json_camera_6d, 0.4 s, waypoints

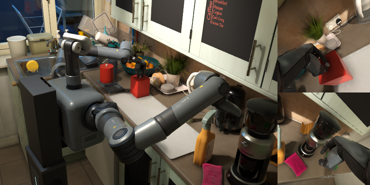R 328 133 1116, -3 89 46, 100 1 5, 8, tips 17 29 123, 25 63 125, 6 44 75, -13 41 66. L 10 -116 1939, -3 89 46, -80 25 -54, 1, tips 16 -33 123, 24 -56 125, 6 -45 64, -14 -43 56. Base. Camera 1826, 4 -89 -45
{"right": {"position": [0.328, 0.133, 1.116], "rotation": [-0.041, -0.456, 0.889, 0.999, 0.012, 0.052], "gripper": 0.008, "thumb": [0.017, 0.029, 0.123], "index": [0.025, 0.063, 0.125], "middle": [0.006, 0.044, 0.075], "ring": [-0.013, 0.041, 0.066]}, "left": {"position": [0.010, -0.116, 1.939], "rotation": [0.594, 0.382, -0.708, -0.804, 0.251, -0.540], "gripper": 0.001, "thumb": [0.016, -0.033, 0.123], "index": [0.024, -0.056, 0.125], "middle": [0.006, -0.045, 0.064], "ring": [-0.014, -0.043, 0.056]}, "base": [0.000, 0.000, 0.000]}

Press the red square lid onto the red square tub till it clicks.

{"right": {"position": [0.330, 0.133, 1.118], "rotation": [-0.041, -0.455, 0.889, 0.998, 0.013, 0.053], "gripper": 0.008, "thumb": [0.017, 0.029, 0.123], "index": [0.025, 0.063, 0.125], "middle": [0.006, 0.044, 0.074], "ring": [-0.013, 0.041, 0.066]}, "left": {"position": [0.009, -0.125, 1.936], "rotation": [0.587, 0.382, -0.713, -0.809, 0.239, -0.538], "gripper": 0.001, "thumb": [0.018, -0.044, 0.120], "index": [0.023, -0.044, 0.120], "middle": [0.006, -0.045, 0.064], "ring": [-0.013, -0.043, 0.056]}, "base": [0.000, 0.000, 0.000]}
